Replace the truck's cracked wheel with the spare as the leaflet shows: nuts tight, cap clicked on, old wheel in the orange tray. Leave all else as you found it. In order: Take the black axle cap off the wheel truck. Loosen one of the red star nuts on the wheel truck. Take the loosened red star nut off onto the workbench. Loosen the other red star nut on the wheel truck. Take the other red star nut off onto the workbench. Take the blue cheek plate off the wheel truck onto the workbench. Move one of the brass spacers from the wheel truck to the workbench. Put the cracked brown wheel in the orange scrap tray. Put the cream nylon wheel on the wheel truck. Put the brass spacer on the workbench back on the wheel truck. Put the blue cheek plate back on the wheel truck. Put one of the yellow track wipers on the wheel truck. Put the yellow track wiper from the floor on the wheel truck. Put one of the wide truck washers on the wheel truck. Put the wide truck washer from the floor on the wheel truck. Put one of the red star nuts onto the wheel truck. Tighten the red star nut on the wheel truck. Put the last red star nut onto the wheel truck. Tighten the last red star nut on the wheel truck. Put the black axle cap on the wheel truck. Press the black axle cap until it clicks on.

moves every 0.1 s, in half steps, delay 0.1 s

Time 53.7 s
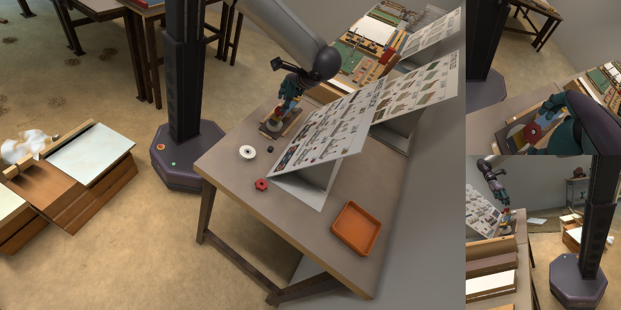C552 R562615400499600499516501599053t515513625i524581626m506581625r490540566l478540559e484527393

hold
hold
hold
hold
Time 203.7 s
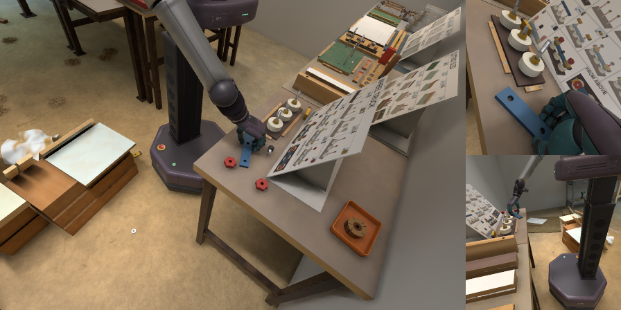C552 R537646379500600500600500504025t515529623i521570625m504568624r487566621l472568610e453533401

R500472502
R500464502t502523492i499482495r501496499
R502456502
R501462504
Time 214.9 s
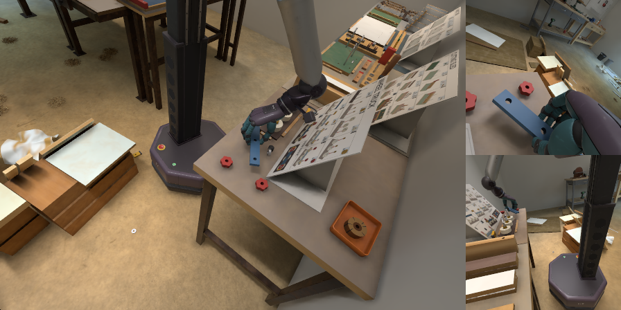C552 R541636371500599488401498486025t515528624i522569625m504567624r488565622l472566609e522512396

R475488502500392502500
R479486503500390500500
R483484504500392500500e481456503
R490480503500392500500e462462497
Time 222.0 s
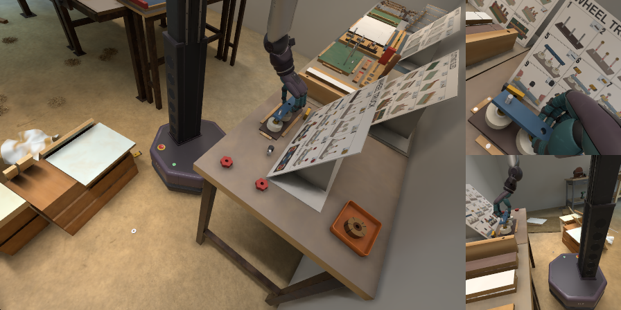C552 R575629417505600508589499454025t515528624i522569625m504567624r488564621l472566609e532494405

hold
R498504502
R498510502
R496510501
hold
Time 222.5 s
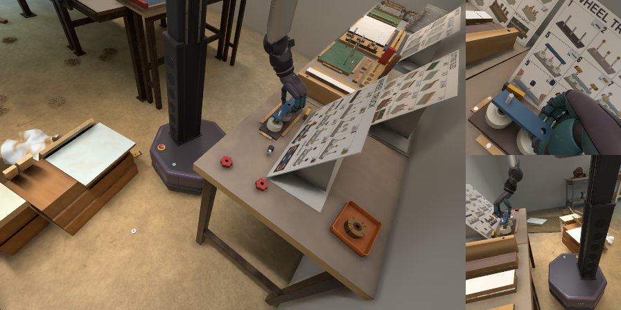C552 R575630418505600508589499454025t515528624i522569625m504567624r488564621l472566609e532495404

hold
hold
R498504502
R498512502
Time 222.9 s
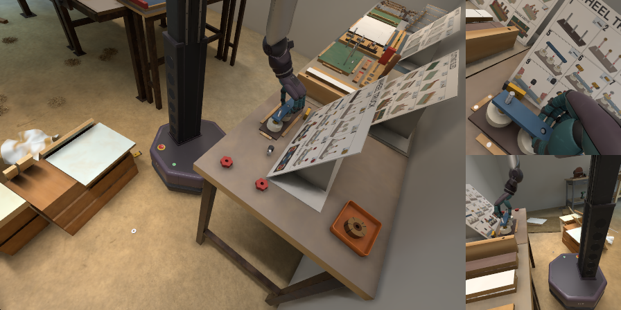C552 R575631417505600508589499454025t515528624i522569625m504567624r488564621l472566609e532496404

R498516502
R498514500
hold
hold
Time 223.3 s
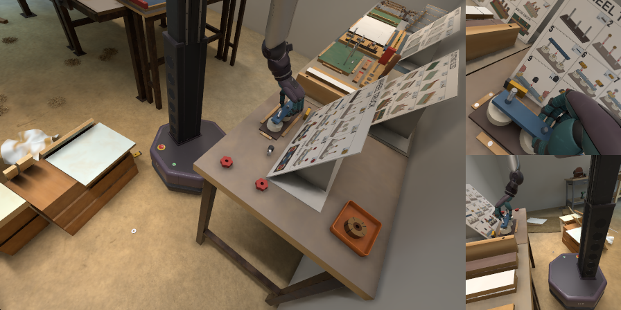C552 R575634417505600508589499454025t515528624i522569625m504567624r488564621l472566609e533498404

hold
R498498502t501518495i499488497m500496499
Rt500506499i500496499m500499500r500499500
Rt500499500i500501500m500501500r500501500l500501500
R498496502t500498500i500503500m500503500r500504500l500504500
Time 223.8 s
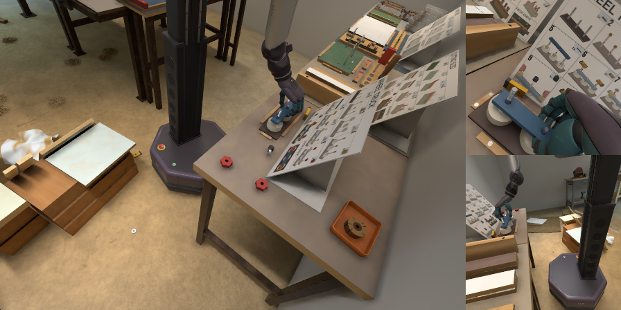C552 R575634417505600508589499454026t515527624i521569625m504567625r488564621l472566609e533499404

R498490500t500496499i500505500m500505500r500506500l500506500
R498480500t500490500i500509500m500509500r500511500l500512500
R498468500t500492500i500505500m500506500
R498456502i500501500
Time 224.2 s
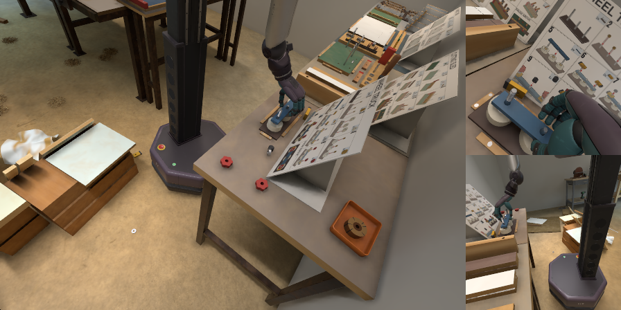C552 R575633417505600508589499454037t515522624i522575625m504573625r488571621l472573610e533498404

R498442502t500499500
R498436502l501500500
R498450502
R498472502
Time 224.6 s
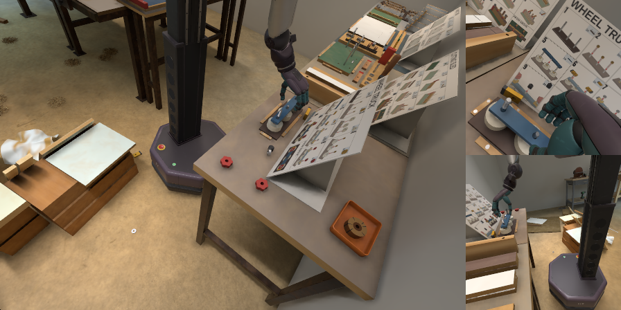C552 R575624417505600508589499453044t514517624i522576625m504576625r488577621l472579610e531489406

hold
hold
hold
Ri500502501m500501501
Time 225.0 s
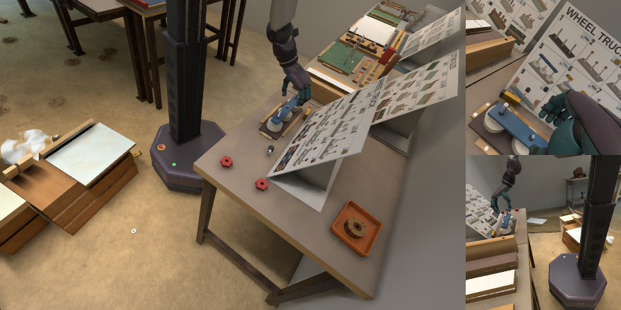C552 R575621418505600508589499454044t514517624i522576625m504576625r488577621l473579610e530485407

Rt500493502i500509502m500505502r500494499l500498500
Rt500483502i501516502m501515502r500478488l502484497
Rt501476499i502523498m502523500r501467468l506465482
Rt501479497i502520497m502524499r502472453l506463460
Rr501486464l502479459
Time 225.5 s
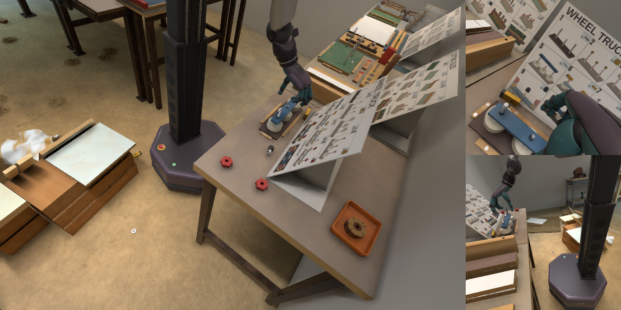C552 R575621418505600508589499454085t515497625i523597626m505595627r489546597l478550598e530485407

Rr501497482l500497473
Rl500501489
Rr501500498
Rr500501496l501500497
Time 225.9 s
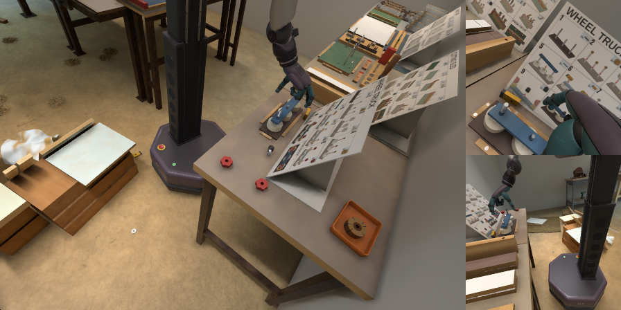C552 R575621418505600508589499454096t515488623i524606624m506606626r490539570l478539562e530485407

R502498502498494500500t500513501i500489501m500492499
R515494506492472499500t500515501i500485501m500488499
R533490511486446500500t500507501m500489500
R550486517478416501500t500505500e487496494
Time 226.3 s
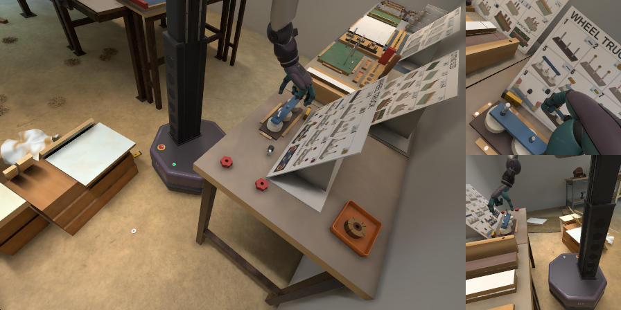C552 R577621418505600506592498462079t515501624i524593625m506597625r490540567l479539560e530485407

R558484521474400500500m500499500
R560486521474396500500t500512500i500496500m500497500r500500498l500500499
R555490522476398499500t500502500i500498500m500499500r500500499l501500500
R547500521478408497500t500498500i500501500m500497500l500500501
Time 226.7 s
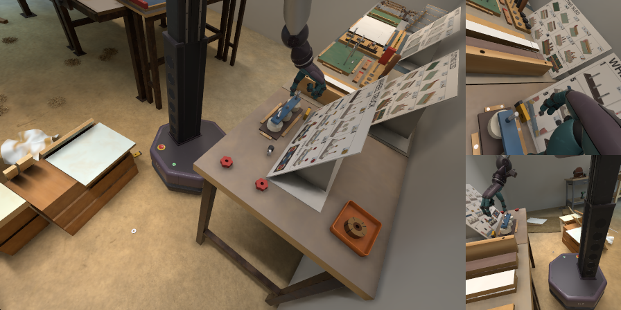C552 R587619421504600494598497517068t515507625i524589625m506592625r490540566l479539559e527486406

R541506512479422493500i500502500r500500501l500500501e345670411
R538508503481434489500e352698432
R540510504486436488500e388698463
R545520513488426486500e436690493
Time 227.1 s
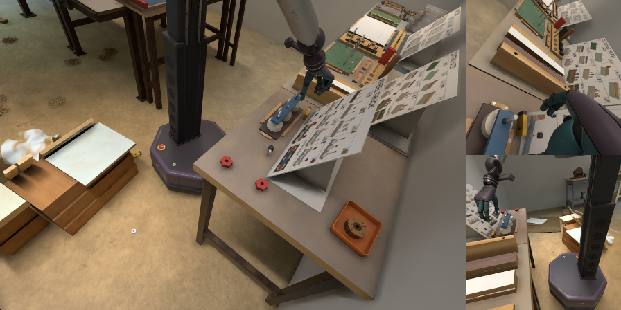C552 R595620423512598485580500560072t515503624i524590625m506590625r490540566l479539560e507508393

R546532519488424486500e480662511
R534546517492438489500e509622520
R520552513493460493500e516584518
R509548507497480495500e512554514
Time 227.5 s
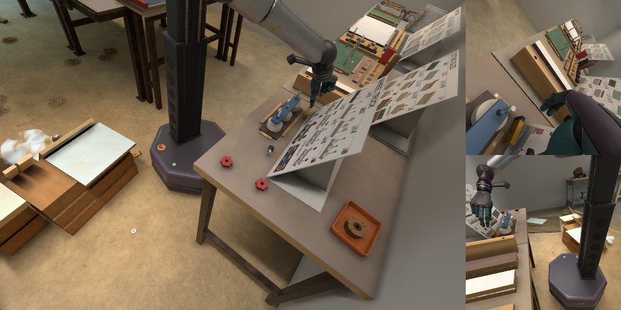C552 R602626426524596486550500587072t515503624i524590625m506590625r490540566l479539560e500536393

R501542504e511534510
R500526502e505520507
hold
hold
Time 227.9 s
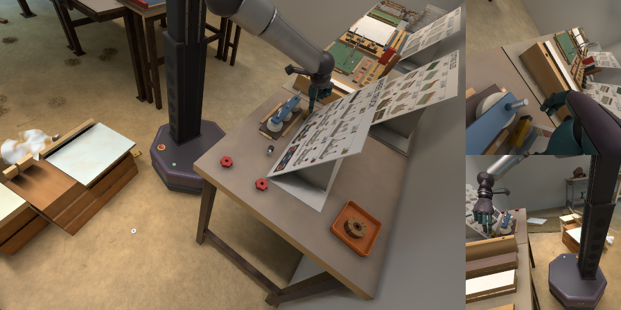C552 R603633426526596487545500589072t515503624i524590625m506590625r490540566l479539560e502543395

hold
R496514501
R493528505
R491540507
R491540507
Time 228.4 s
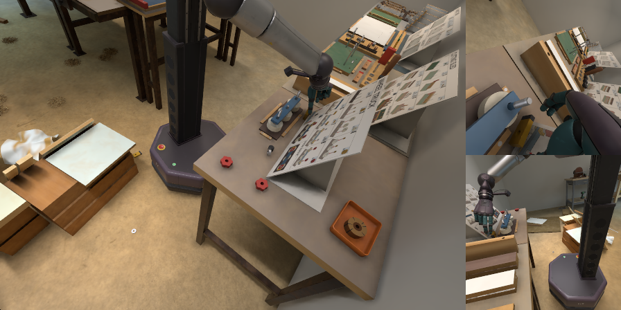C552 R603635426526596487545500589072t515503624i524590625m506590625r490540566l479539560e502545395

R493536505
R493530503
R496520501
R498512500
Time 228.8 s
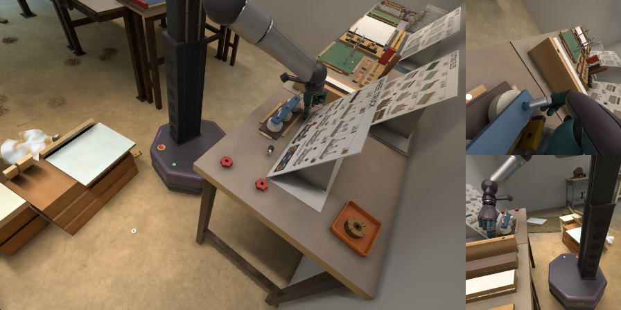C552 R602641427526596487545500589072t515503624i524590625m506590625r490540566l479539560e502549397

hold
hold
R498500502
hold
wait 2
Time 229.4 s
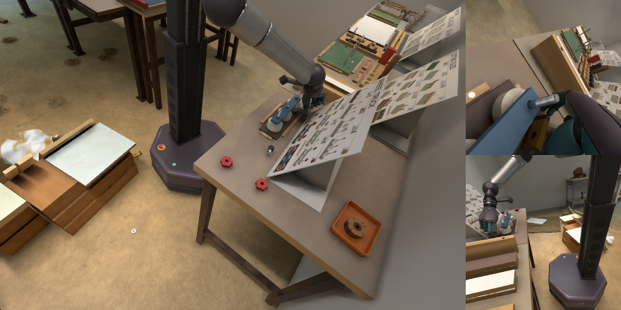C552 R602643427526596487545500589072t515503624i524590625m506590625r490540566l479539560e502550397

Rt500506500i500493500m500494500
Rt500512500i500487500m500488500
Rt500507500i500494500m500492500
Rt500505500i500498500m500498500r500500499l500500499
Rt500509499i500497500m500497499r500500497l500500497
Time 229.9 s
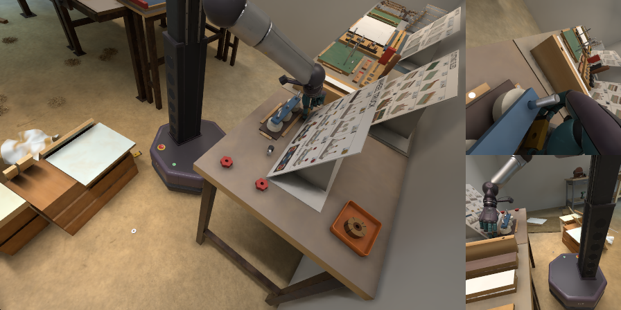C552 R602643427526596487545500589055t515511625i524581625m506582625r490540566l479539560e502550397

Rt501516498i499493499m500494498l501500497
R498496500m500493499r500500497
R500492500t500515498i499491499m500490498r500500497l501501497
R500484500t500515498m500487498
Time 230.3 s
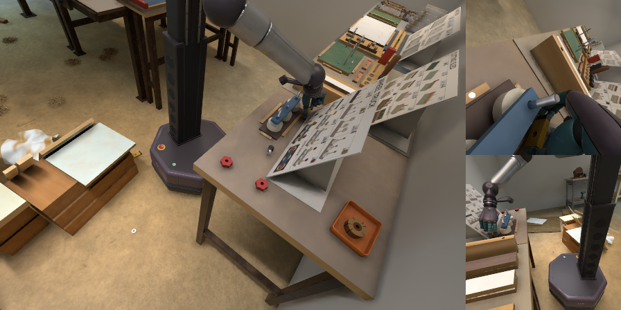C552 R602643427526596487545500589051t516515624i524578625m506583625r490540563l479539557e502550397

R500472500r500500497l500500498
R500462500r500501497l500500498
R502452498t499515498i500498500l500500498e496474489
R502446498
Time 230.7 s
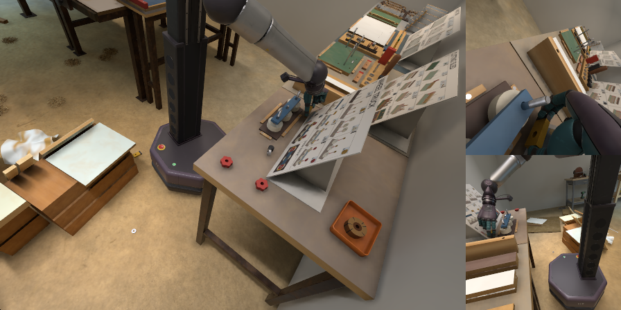C552 R602639427526596487545500589048t516515624i524574625m505582625r490540560l479540554e502547396

R502448498r500501498l500501498
R502454498
R502470500t499514498i499499500m501489498
R500484500i499500500r499501499l500501499
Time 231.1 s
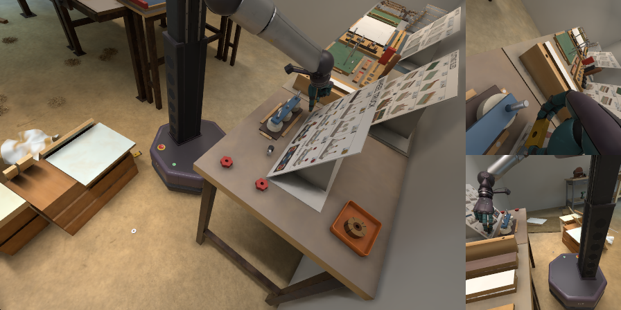C552 R603631426526596487545500589048t516515624i524574625m505582625r490541557l478541552e501542394

Rt499513498
Rm501488498r500501499
Rr500501499
hold
R496486499502506502500
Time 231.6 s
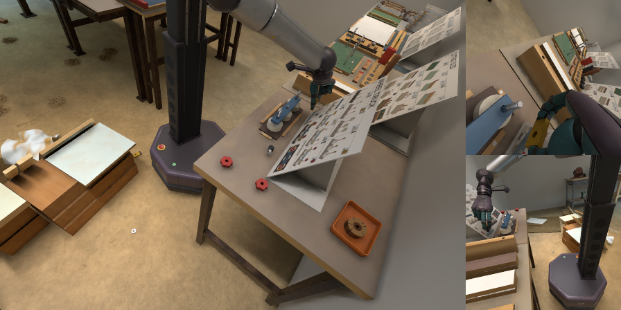C552 R603629426526596487545500589049t515515624i524575625m506583626r490542556l478542551e501541394

R492464497503516505500
R487440494505528507500
R481424491509540509500e486408484
R470424482512554512500e476396486
